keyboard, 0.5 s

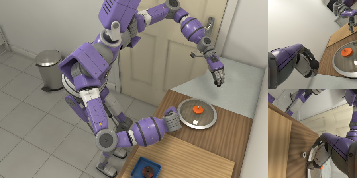R 219 1051 776, 54 82 20, -34 0 94, 38, tips 15 10 124, 15 83 125, 6 44 74, -10 40 66. L 454 949 966, 33 84 -43, -12 49 86, 34, tips 15 -22 124, 23 -70 125, 6 -70 126, -10 -43 55. Base. Camera 1098, 0 72 69, 100 0 0

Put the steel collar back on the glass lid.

R> f9 x1 thumb 1 3 0 index 0 -3 0 L> x15
